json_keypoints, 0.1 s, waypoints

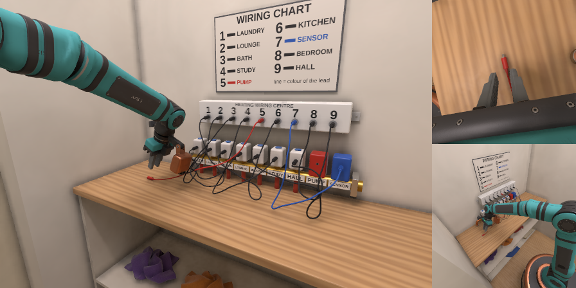R 756 126 72, 8 46 -88, 99 -17 0, 22. Camera 80 -456 366, 88 41 -25, 42 -91 -2
{"arm": {"points": [746.9, 70.4, 178.4, 735.9, 129.2, 72.3, 776.9, 122.1, 72.3]}}

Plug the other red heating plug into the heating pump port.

{"arm": {"points": [751.1, 85.3, 160.1, 740.4, 144.5, 54.2, 781.4, 137.1, 54.2]}}
